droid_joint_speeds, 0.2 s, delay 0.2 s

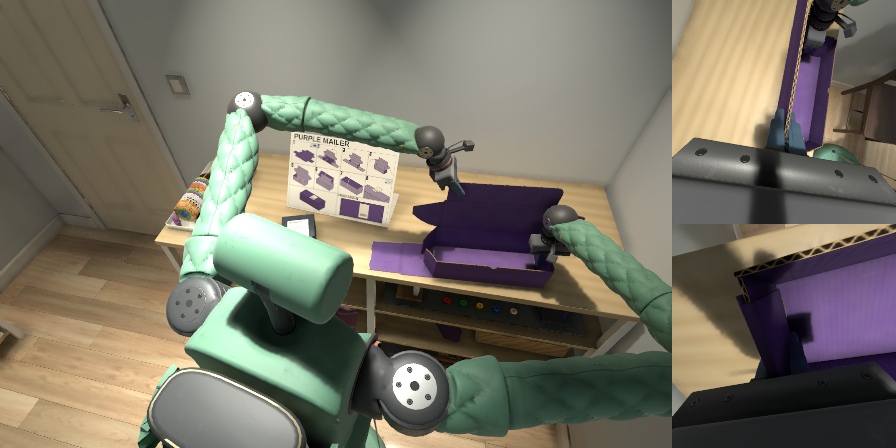R joints 99 69 -110 104 -94 79 -159, 735 -510 860, 2 -8 -100, -24 97 -8, 14. L joints 113 19 -102 104 -77 48 6, 716 -210 1103, 17 -52 -84, -97 -23 -5, 2. Torso joints 606. Base. Camera -185 -260 1902, 60 32 -74, 40 -91 -7

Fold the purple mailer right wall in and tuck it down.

[-0.03, -0.01, -0.01, -0.01, -0.02, -0.02, 0.00, 0.90, 0.00, 0.00, 0.00, 0.00, 0.00, 0.00, 0.00, 1.00, 0.000, 0.000, 0.000, 0.00]
